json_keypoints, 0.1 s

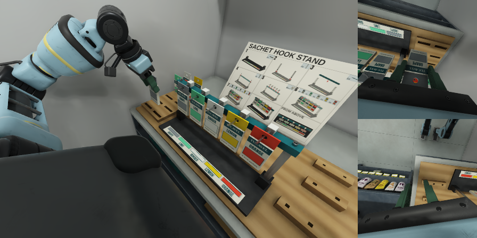R 392 -163 1069, 0 0 -100, -34 94 0, 32. L 388 493 1047, 39 0 -92, 0 100 0, 54. Base. Head 51 41. Camera 174 66 1296, 47 58 -66, 78 -63 0
{"right": {"points": [391.7, -163.3, 1188.9, 401.0, -187.7, 1068.9, 383.0, -138.5, 1068.9]}, "left": {"points": [341.1, 492.2, 1157.4, 387.5, 529.5, 1046.9, 387.5, 455.7, 1046.6]}, "base": [0.0, 0.0, 0.000], "head": [0.895, 0.724]}

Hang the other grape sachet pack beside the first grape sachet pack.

{"right": {"points": [392.1, -163.4, 1188.8, 401.4, -187.8, 1068.8, 383.5, -138.6, 1068.9]}, "left": {"points": [338.9, 443.1, 1156.9, 384.6, 475.0, 1045.9, 384.3, 411.0, 1045.9]}, "base": [0.0, -0.2, 0.000], "head": [0.894, 0.724]}
